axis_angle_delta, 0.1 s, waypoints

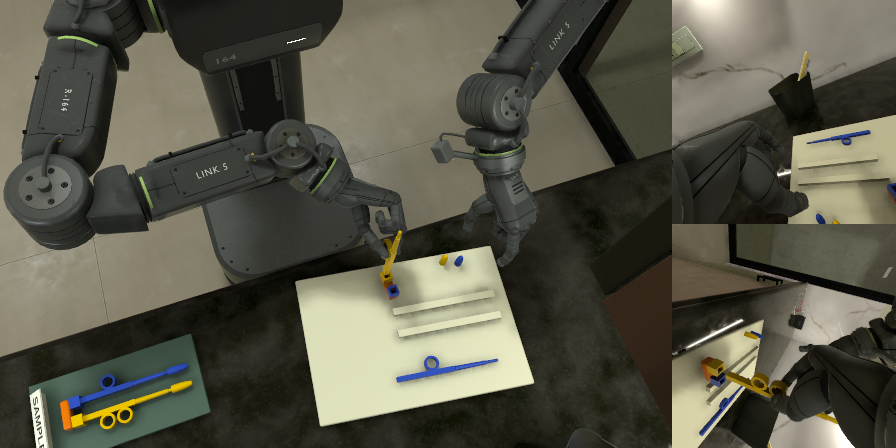R 504 74 126, 88 2 -47, -2 100 0, 0, tips 13 31 104, 13 47 105, 6 37 56, -8 35 49, -18 34 44. L 543 200 140, 16 -25 -96, -95 -30 -8, 36, tips 13 -6 104, 12 -72 105, 5 -36 62, -8 -34 56, -18 -33 50. Base. Camera 764 -100 898, -38 14 -91, 32 95 0

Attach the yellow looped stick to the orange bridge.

right position: -0.1 0.0 -0.7; rotation: 0.65 -0.22 0.73 2.4; thumb: 0.1 0.5 -0.2; index: 0.1 -0.5 -0.2; middle: 0.0 0.0 0.0; ring: 0.0 0.0 0.0; little: 0.0 0.0 0.0
left position: 0.0 0.0 0.0; gripper: 3.6; thumb: 0.0 0.0 0.0; index: 0.0 0.0 0.0; middle: 0.0 0.0 0.0; ring: 0.0 0.0 0.0; little: 0.0 0.0 0.0
base: 0.0 0.0 0.0
